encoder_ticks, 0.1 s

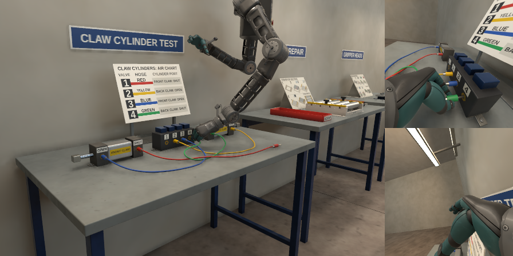R joints -1 15 -34 126 80 -49 -12, 299 119 519, -34 85 -41, 60 53 60, 96, tips 15 -12 123, 21 106 124, 4 106 125, -13 107 122. L joints -39 27 -6 78 68 19 28, 248 422 42, 57 -36 -74, -53 -85 1, 2, tips 14 -34 124, 16 -58 126, 7 -45 63, -11 -43 56. Torso joints 663. Base. Camera -112 1824 413, 25 -94 -21, -97 -26 1
2042,2215,1659,3480,2959,1494,1909,96,15,-12,123,21,106,124,4,106,125,-13,107,122,1606,2355,1982,2933,2817,2265,2368,2,14,-34,124,16,-58,126,7,-45,63,-11,-43,56,663,0,0,2048

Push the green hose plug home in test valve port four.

2042,2215,1659,3480,2960,1494,1909,96,15,-12,123,21,106,124,4,106,125,-13,107,122,1610,2348,1983,2937,2817,2261,2360,0,19,-65,109,23,-23,107,6,-45,63,-11,-43,56,663,0,0,2048
